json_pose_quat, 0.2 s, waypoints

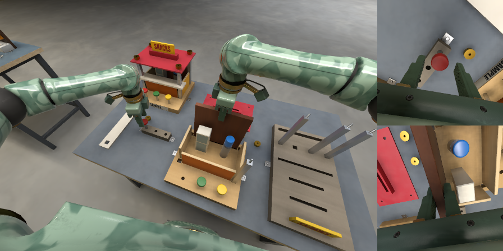R 490 -36 206, 0 0 -100, -98 18 0, 15. L 501 288 96, 0 0 -100, 98 22 0, 52. Base. Camera 147 15 584, 59 12 -80, 19 -98 0
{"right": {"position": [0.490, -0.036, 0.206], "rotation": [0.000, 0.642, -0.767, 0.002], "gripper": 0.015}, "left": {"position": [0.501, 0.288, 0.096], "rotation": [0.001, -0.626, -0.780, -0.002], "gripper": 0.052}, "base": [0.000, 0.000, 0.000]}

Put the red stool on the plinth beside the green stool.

{"right": {"position": [0.490, -0.036, 0.207], "gripper": 0.000}, "left": {"position": [0.499, 0.287, 0.097]}}
